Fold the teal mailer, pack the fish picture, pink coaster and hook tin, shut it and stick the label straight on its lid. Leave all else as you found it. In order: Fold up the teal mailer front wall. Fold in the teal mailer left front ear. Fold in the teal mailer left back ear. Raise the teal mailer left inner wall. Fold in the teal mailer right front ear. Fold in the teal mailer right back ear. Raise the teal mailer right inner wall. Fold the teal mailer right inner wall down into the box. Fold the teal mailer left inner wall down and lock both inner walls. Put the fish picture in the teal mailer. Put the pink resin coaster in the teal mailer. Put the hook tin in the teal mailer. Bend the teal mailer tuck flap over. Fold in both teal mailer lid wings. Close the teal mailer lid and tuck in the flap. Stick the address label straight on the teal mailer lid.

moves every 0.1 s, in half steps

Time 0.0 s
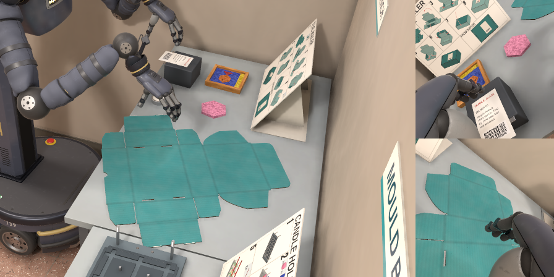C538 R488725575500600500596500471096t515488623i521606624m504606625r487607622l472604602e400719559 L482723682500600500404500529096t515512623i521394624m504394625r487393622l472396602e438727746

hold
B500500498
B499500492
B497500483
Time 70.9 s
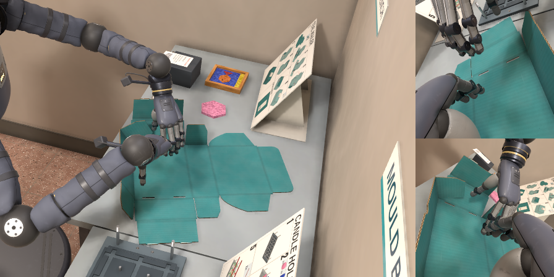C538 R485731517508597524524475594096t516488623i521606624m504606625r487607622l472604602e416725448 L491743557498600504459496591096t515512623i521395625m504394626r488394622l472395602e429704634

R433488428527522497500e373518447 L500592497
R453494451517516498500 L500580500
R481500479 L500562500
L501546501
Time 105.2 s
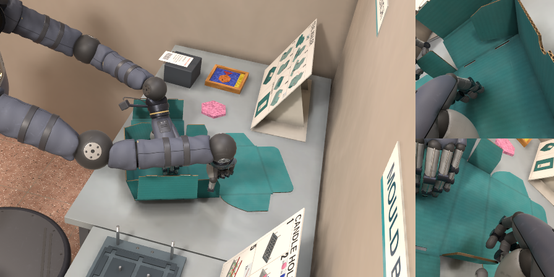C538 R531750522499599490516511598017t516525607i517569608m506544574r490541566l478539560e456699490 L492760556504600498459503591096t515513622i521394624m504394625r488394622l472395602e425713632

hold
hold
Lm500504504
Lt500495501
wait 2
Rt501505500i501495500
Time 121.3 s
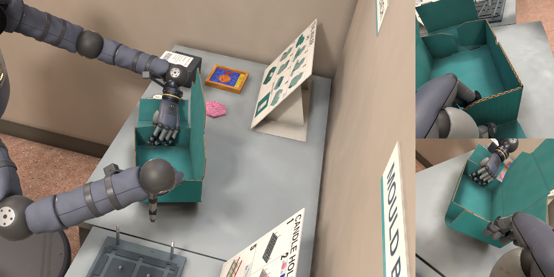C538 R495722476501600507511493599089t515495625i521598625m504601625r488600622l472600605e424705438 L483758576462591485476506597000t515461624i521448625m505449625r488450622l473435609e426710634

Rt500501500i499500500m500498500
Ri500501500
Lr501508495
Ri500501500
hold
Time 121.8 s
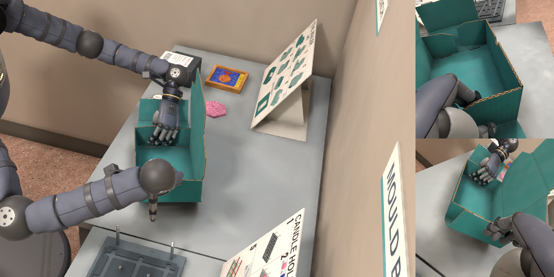C538 R495722476501600507511493599088t515496624i521598626m504599625r488599622l472599605e424705438 L483758576462591484476507597000t515461624i521448625m505449625r487450621l472435609e426710634

hold
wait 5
R500498500
R499496501
hold
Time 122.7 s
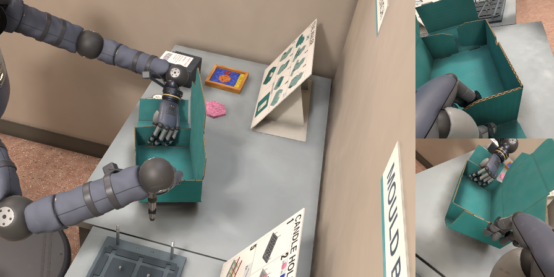C538 R494721476501600507511493599088t515496624i521598626m504599625r488599622l472599605e424705438 L483758576462591484476507597000t515461624i521448625m505449625r487450621l472435609e426710634

R501500501
hold
Lm499505498r503509495l502501499
R504504502
R511522506501498501500
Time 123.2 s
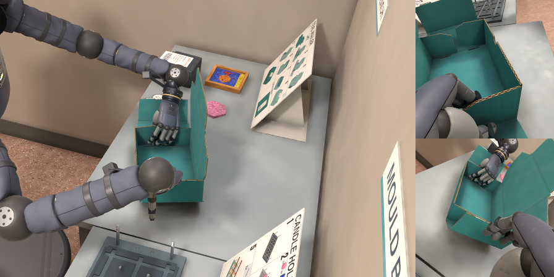C538 R494721476501600507511493599088t515496624i521598626m504599625r488599622l472599605e424705438 L483758576462591485476507597000t516461624i521448625m503448625r488450621l473436609e426710634

R519546515503494500500 Lt501484494m501504499r501508495l501498500
R517568517506494500500
R509580516510498499500
R500564530519500497500
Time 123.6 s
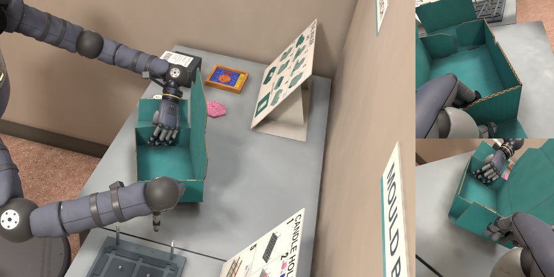C538 R496736480501599513508487599088t515495624i521598626m504599625r488599622l472599605e424710441 L483758576462591485476507597000t516461624i521448625m504448626r488450621l474434609e426710635

R496534552529500496500 Lm500505497r501507496l500499500
R495512566533500498500
R493508570536500498500
R493510568536500498500
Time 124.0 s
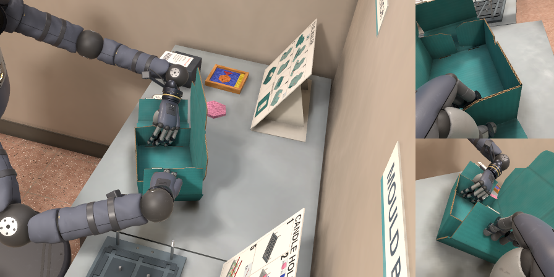C538 R495738494503593537508463593088t515495624i521598626m504599625r488599622l472599605e420719445 L483758576462591485476506597000t516461624i521448625m504448625r488450621l473433609e426710635

R493516565536500498500
R495520563533500498500
R495526558530500498500
R498520540520500498500i501501499
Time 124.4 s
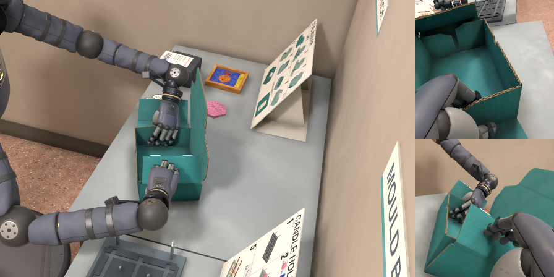C538 R493742508505582557507442581088t515495624i521598626m504599625r488599622l472599605e417729453 L483758576462591485476506597000t516461624i521448625m504448625r488450621l473433609e426710635

hold
hold
hold
R505504512503496500500t500507500i500492500m500493500r500493500l500496502
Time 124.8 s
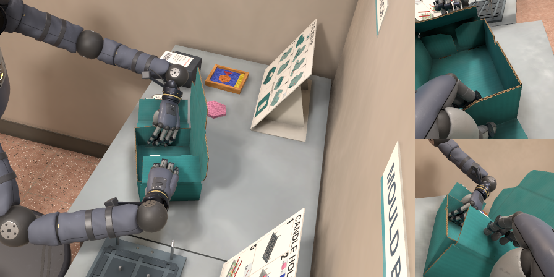C538 R493742508505581559506441580087t515496624i521598625m504598625r488598622l472599605e416730454 L483758576462591485476506597000t516461624i521448625m504448625r488450621l473433609e426710635

R509506522507494499500t500512500i500486500m500488500r500488500l500491504
R507506526506496500500t500512500i500486500m500488500r500488500l501491503 Lt500484494l499499500
R504504523t500505500i500493501m500494500r500495500l501490502
R501502523497500500500t500504500i499496501m500495500r500495500
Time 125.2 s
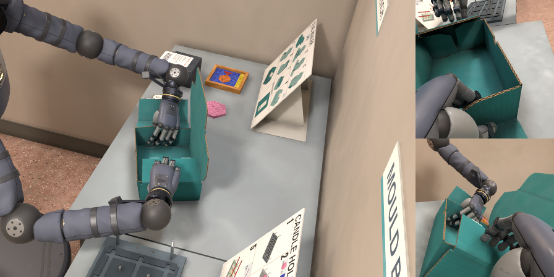C538 R494742514504579562504438579062t515508625i521584625m504586625r488586622l473586609e418731457 L483758576462591485476506597000t516461624i521448625m504448625r488450621l472433609e426710635

R501502523496500501500t500500499m500499500
R500502521493500501500t500510500i500494500m500498500
R500502521490500501500t501522497i500487498m500494499
R500502518487500501500t502529495i500485498m500491499
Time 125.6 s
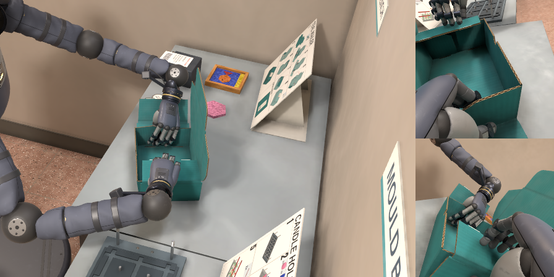C538 R493743518503582557504443582043t515520624i521576625m504580625r488583622l473585609e419731458 L483758576462591485476506597000t516461624i521448625m504448625r488450621l472433609e426710635

R502504517486500502500t500493500i500505500m500500501
R502502517487500501500t500486501i500510501m500504501
R501502516487500501500t500483501i500512500
R502504509t500493501i500504500 Lt500485494l501501500
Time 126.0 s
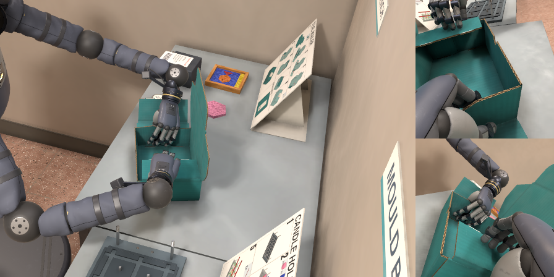C538 R493743520503587549505451587059t515509624i521584625m504582625r488583622l473585609e420730458 L483758577462591485476507597000t516461624i521448625m504448625r488449621l472432609e426710635

Rt500500501i500499500
Rt500503500
hold
R501502501497500500500t500503500i500496500m500496500r500496500l500496500
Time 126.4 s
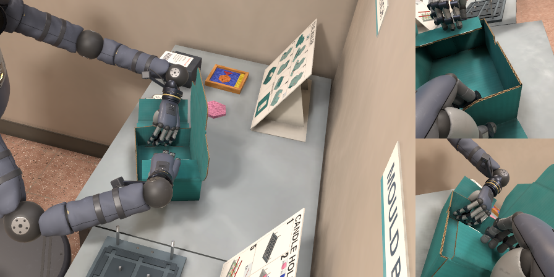C538 R493743520503587549505451587056t515511624i521582625m504583625r488583622l473584609e421730458 L483758576462591485476506597000t516461623i521448625m504448625r488449621l473433609e426710635

R505504506494498500500t500505500i500495500m500495500r500495500
R508506512490496501500i500495500r500495500l500496500
R508510512481496503500t500499500i500495500m500495500r500495500l500496500
R503514513472496501500i500495500m500501500r500495500l500496500
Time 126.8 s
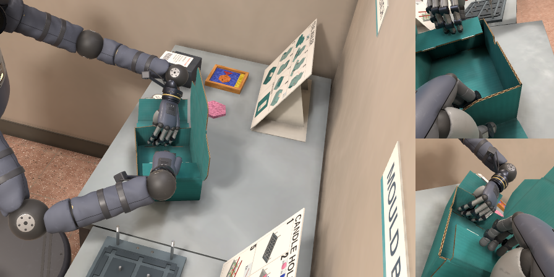C538 R494744521501592540503460592050t515511625i521576625m504578625r488576622l473578609e423728458 L483758577462591484476506597000t516461623i521448625m504448625r488450621l473433609e426710635

R502516514467496500500i500495500r500495500l500496500
R502516511466494501500i501500500m499500500r500496500l500496500
R501516510467494502500t500510500i500499500m500496500
R501518507467496502500 Lt499485495m501506497l501500500
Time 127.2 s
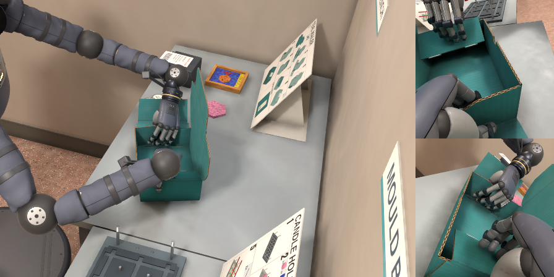C538 R494747523500599516499484599048t515512625i521573625m504577625r488572622l473574609e429724459 L483758577462591484476506597000t516461623i521448625m504448625r488450621l473433609e426710635

R501520507469496501500t500509499i500497499l500498500
R501522507473496500500t501508499m500499500
R501522504482496500500t501511499i500495500m500497500r500499500l500497500
R501522501492494500500t501512499i500496500m500496499
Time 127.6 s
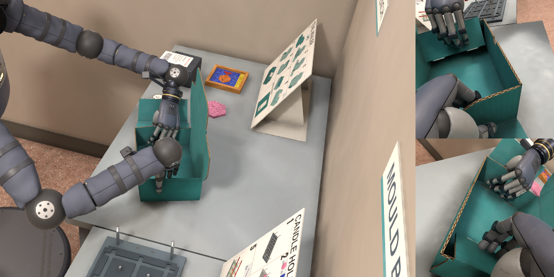C538 R494750522500600499496501600041t515515624i521569625m504574625r488571622l473571609e433721461 L483758577462591484476506597000t516461624i521448625m504448625r488450621l473433609e426710635

R503518497496494501500t501513499i500495500r500498500l500498500
R503516497499494501500t501514498i500495499m500496499l500497500
R503514497497494500500t501514498i500494499m500496500r500498500
R503514497497496500500t501514498i500493499m500496500l500497500
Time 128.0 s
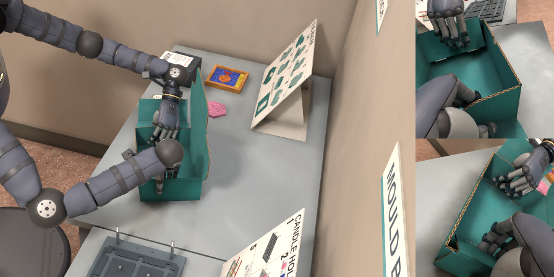C538 R494752521501600496492504600033t515520624i521567625m504570624r488569622l472568609e433721461 L483758577462591484476506597000t515461624i521448625m504448625r488449621l473433609e426710635

R502512496496496501500t500515497i500492498m500496499r500498500
R502512493496496501500t500516497i500491498m500495499l500498500
R502512493t500516497i500489498m500495499r500498499l500498500
R503510492497498500500t500516497i499488497m500494499r500497499l500498500
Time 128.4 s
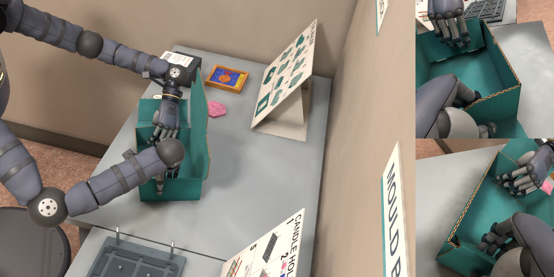C538 R494752520501600494490506599028t516524624i521566625m504569625r488567621l472565609e434720461 L483758577462591484476507597000t515461624i521448625m504448625r488449621l473433609e426710635

R502512490496498501500t500517496i499486496m500493498l500498500
R502512490
R503510489504500502500t500517495i500484495m501492497
R504508486510502502500
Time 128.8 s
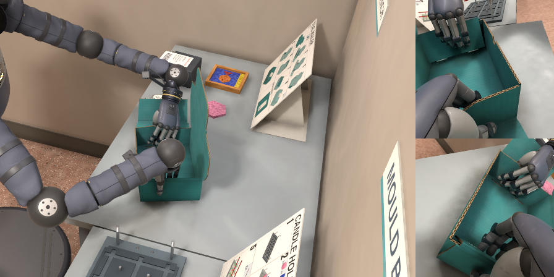C538 R494752519501600495489506599025t516527623i521567625m504569625r488567621l472564609e434720461 L483758577462591484476507597000t515461624i521447625m504448625r488449621l473433609e426710634

R504508486513502502500t500517495i500483494m500491497
R504506486513500502500
R504506486514500504500t500517496i499481494m500490497r500496499 Lt499485494m500507496r501506496l499499500
R504504486514500504500t500518495i499480493
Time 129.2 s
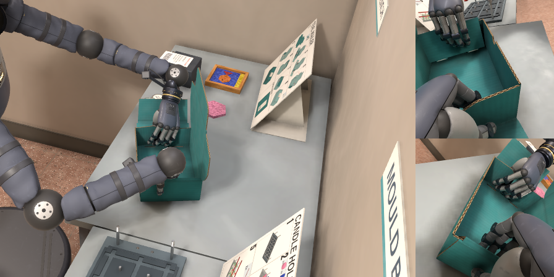C538 R494752519499600504489496599023t515530622i521567625m504568625r487568621l472564609e432721460 L483758577462591484476507597000t515461624i521447625m504448625r489449621l472433609e426710634

R503506489508502500500
Rt501520494i499477492m501487496l500498500 Lm501506497r500505497l501501500
R503506492t501522493i499476492r501495499
R503506492501500501500
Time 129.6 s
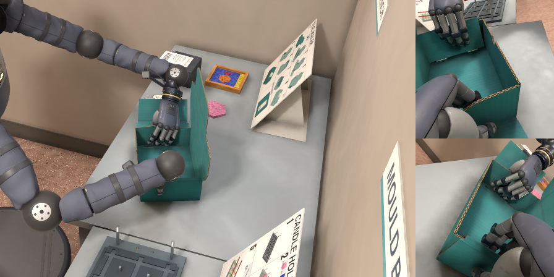C538 R494752518500600507490493599021t515531623i521566626m505567626r488567621l472563610e431722459 L483758577462591485476506597000t515461624i521447625m504448625r488449620l473434609e426710634

Rt502523492i499476491m500487495r501495499l501497499
Rt502524491i499475490m500487494
R503506492497502500500
R505510493489502499500
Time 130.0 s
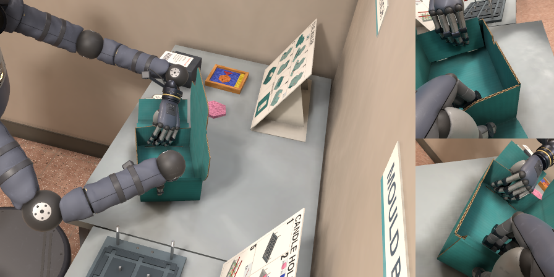C538 R494752518500600505489495599020t514531622i518565626m504566625r488566621l472562609e431722459 L483758577462591485476506597000t515461624i521447625m504448625r488449620l473434609e426710634

R505514493480502499500
R505518493483502499500
R505520493
R505522490r500496499l499500500
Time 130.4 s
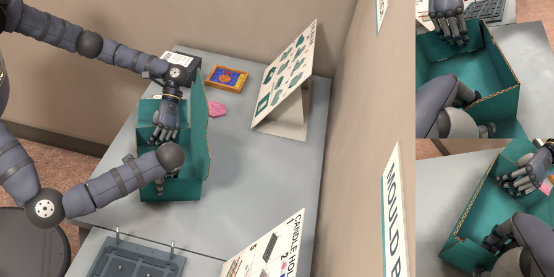C538 R494753518501600497489503599018t514531623i518563625m504565624r488564621l473561609e433721460 L483758577462591485476506597000t515461624i521447625m504448625r488449620l472434609e426710634

R503526492
R505528493t504527489i502481493m500492498r500497499l500499500
R505530493
R503532492
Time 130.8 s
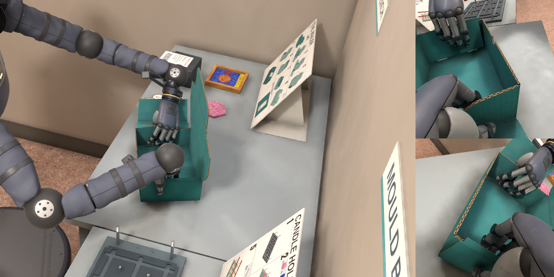C538 R494753518502600497490503599018t515532622i521563625m504565624r488564621l472561609e433721460 L483758577462591485476506597000t515461624i521447625m504448625r488449620l472434609e426710634

R503536492 Lt500485494m501507496r501504498
R502538493
R502540493
hold
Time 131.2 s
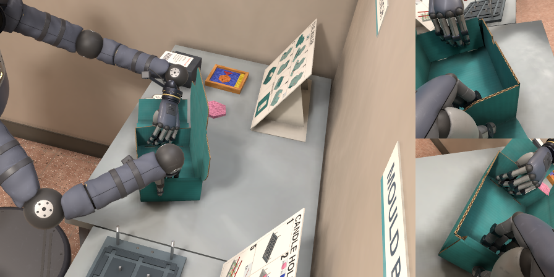C538 R494753518502600497490503599017t515532622i521563625m504565624r488564620l473561609e433721460 L483758577462591485476506597000t515461624i521447625m505448625r488449620l473434609e426710634

hold
hold
R502528496494500505500t501513496i499491497m500496499r500499500
R502518496490500504500t500501500i500500501m500500501r500500501l500501500
R502516496t500499500i500501500m500502500r500502500l500502500
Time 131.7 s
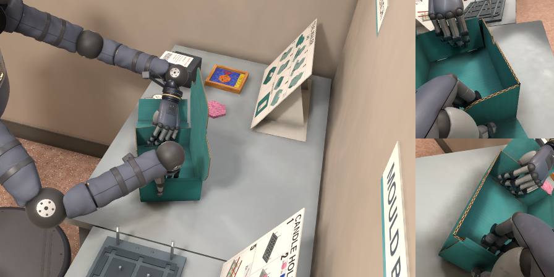C538 R494753518502600494489506599020t515530623i521565626m504565624r488565621l473561609e433720460 L483758577462591485476506597000t515461624i521447625m505448625r488449620l473434609e426710634

R502516493t500499500i500501500
Ri500500499 Lr500503498l501500500
R503512495499502501500
hold
Rt500500502i500501500m500502501r500502501l500501500
Rt500501501i500499500m500501501l500503500
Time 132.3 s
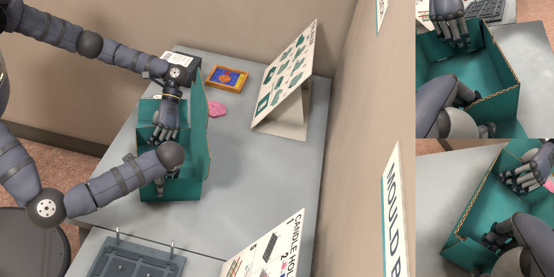C538 R494754518502600493490507599024t515529623i521567625m504568624r488567621l473563609e433720461 L483758577462591485476506597000t515461624i521447625m505448625r488449620l473434609e426710634

Rt501512497i500492498m500497500r500500501
Rt503524491i499485496m500493498r500497500l500501500
Rt503528488i499482494m500491497r500495499l500499500
R502506496501500501500r500495499
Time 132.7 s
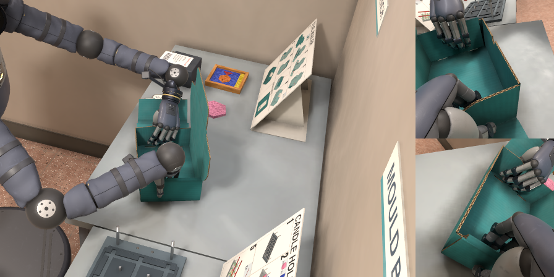C538 R494755517501600493490507599016t515534622i521565625m504567624r488567621l473565609e433721460 L483758577462591485476506597000t515461624i521447625m505448625r488449620l473434609e426710635

R501504499504500502500t503525489i499482494m500491497r500495499
R503502500510500502500l500499500 Lm500508495r500502499
R503500500513500502500t504525489m501491497r500495499
R503500500515500502500
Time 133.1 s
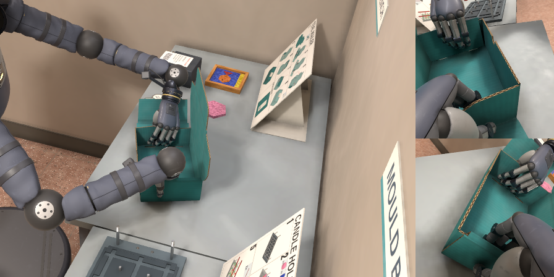C538 R494755517500600499489501599015t515535622i520564625m504566624r487566621l473564609e432721460 L483758576462591485476506597000t515461624i521447625m504448625r488449620l473434609e426710635

R503498500518500502500
R503496500518502502500m500492497r501494498l500499500
R503498500516502499500
R503500500
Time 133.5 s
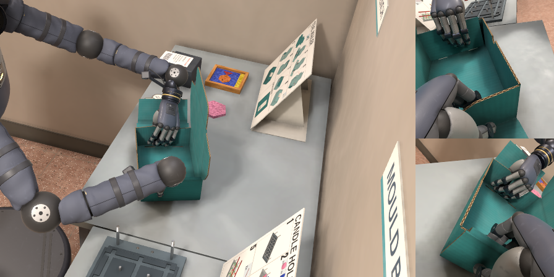C538 R494754517499599510490490599014t515535622i520563625m504565624r488565621l473564609e430723459 L483758577462591485476506597000t515461624i521447625m504448625r488448620l473434609e426710635

hold
R503500503501500501500
hold
R503500500
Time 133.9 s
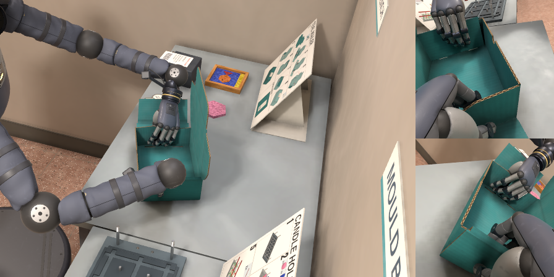C538 R494754517499599511489489599014t515535622i520563625m504565624r488565621l473564609e430723459 L483758577462591484476506597000t515461624i521447625m504448625r488448620l473434609e426710635

R503500500500502500500
R501500501493502498500
R503502503485502498500t504524490l500498500
R503502503480502499500
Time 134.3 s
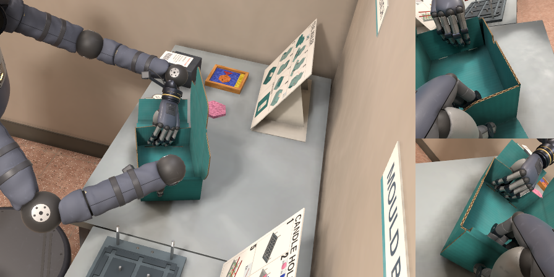C538 R494754517500600506489494599013t515536622i520563625m504565624r488565621l473564609e431722459 L483758577462591484476507597000t515461624i521447625m504448625r488448620l473434609e426710635

R503502503480502499500
R501506501l500498500
R503508500496500498500t504526489i500482494m500491497
R501512499
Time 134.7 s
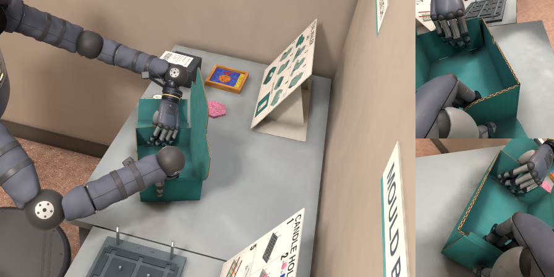C538 R494754517501600497490503599012t515536622i520562624m504564624r488564621l473562609e432721460 L483758576462591485476506597000t515461624i521447625m504448625r488448620l473434609e426710635

R503510500m501492498l500498499
R503514500 Li500505498m501508496
R501516499
R501518499
R501522499
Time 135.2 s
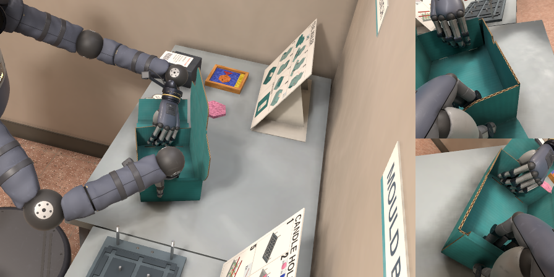C538 R494755517502600497490503599011t515536622i521561624m505563624r488563621l473561608e432721460 L483758577462591485476506597000t515461624i522447625m505448625r488448620l473434609e426710635

R501524501
R501526501
Rt504528487r500498500
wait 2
R501514501494500502500t502515495i500492498m500497499r500499500l500500501
R501504504491500502500t500499500i500499500m500499500r500500499l500499500
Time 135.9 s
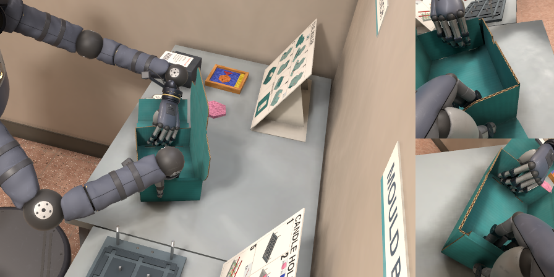C538 R494755517502600496490504599011t515535622i521561625m505563624r488563621l473561609e432721460 L483758576462591485476506597000t515461624i522447625m505448625r488448620l473434609e426710634

R501504504t500498500i500501500m500501500r500501500l500501500
Rt500499500i500502500m500503500r500503500l500503500 Lt501485494i499505498r501501500
R500506497499502501500t500499500i500503500m500503500r500504500l500505500
Rm500502500l500503500
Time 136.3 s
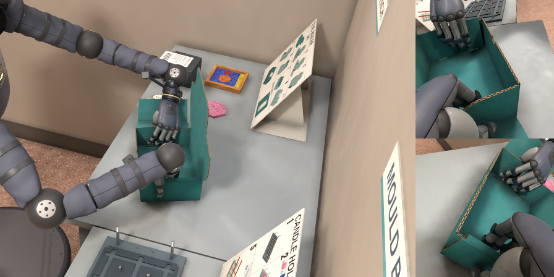C538 R494754518501600493490507599019t515531623i521565625m505566624r488566621l473564609e433721460 L483758577463591485476506597000t515461623i521447625m505448625r488448621l473434609e426710635

R501504499t500500499m500501500
Rt500501501i500501500m499502501r500497501l500497500
Rl500496500
Rm500501501r500501500l500496500
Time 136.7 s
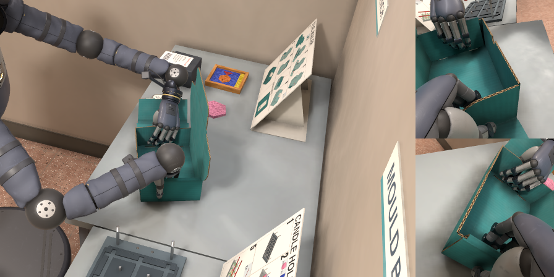C538 R494755517501600493490507599021t515531624i521567625m504568625r488566622l473563609e433721460 L483758577463591485476506597000t516461623i521447625m505448625r488448621l473434609e426710635

Rt500503500i500501500r500502500l500501500
Rt500503500
Rt500499500m500499500
Rt501511496i500493498m500496498r500498499
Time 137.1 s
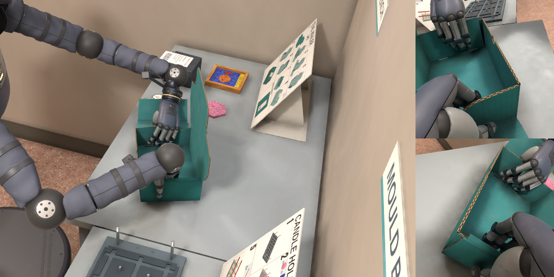C538 R494755517501600493490507599021t515532624i521568625m504569626r488568622l473564609e433721460 L483758577463591485476506597000t516461623i521447625m505448625r488448621l473434609e426710635

Rt503524490i500486496m500492497r500496499l500499500
Rt504531486i499483495m500490497r500495499
R503502503503498500500
R502500506506498500500i499486496m500493498r500497499
